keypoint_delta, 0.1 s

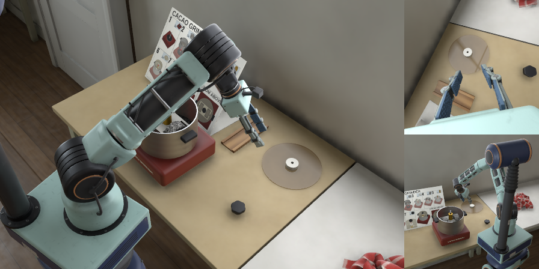R 185 1023 968, 51 85 -12, -21 -2 -98, 58. Base. Camera 1160, 0 73 69, 100 0 0

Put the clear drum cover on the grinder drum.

R546526498505499499495501493
